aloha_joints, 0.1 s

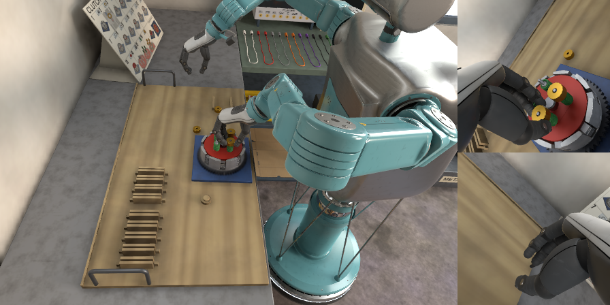R joints 112 62 -105 116 62 -64 62, 537 -270 970, 0 0 -100, 100 1 0, 26, tips 15 26 125, 24 68 125, 6 67 125. L joints 121 31 -113 132 56 -66 91, 430 62 959, 1 2 -100, -93 36 -1, 16, tips 16 -30 124, 25 -62 126, 6 -60 125. Torso joints 262. Base. Camera 508 676 1552, -8 -69 -72, -100 4 8
[2.106, 0.538, -1.969, 2.306, 0.977, -1.157, 1.583, 0.17, 0.016, -0.030, 0.124, 0.025, -0.062, 0.126, 0.006, -0.060, 0.125, 1.960, 1.073, -1.827, 2.024, 1.078, -1.115, 1.088, 0.27, 0.015, 0.026, 0.125, 0.024, 0.068, 0.125, 0.006, 0.067, 0.125, 0.262, 0.000, 0.000, 0.000]

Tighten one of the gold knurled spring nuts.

[2.113, 0.626, -2.005, 2.283, 1.012, -0.921, 1.251, 0.03, 0.015, -0.032, 0.123, 0.024, -0.059, 0.125, 0.006, -0.060, 0.124, 1.954, 1.073, -1.830, 2.022, 1.073, -1.111, 1.090, 0.27, 0.014, 0.027, 0.125, 0.024, 0.068, 0.125, 0.006, 0.068, 0.125, 0.264, 0.000, 0.000, 0.000]
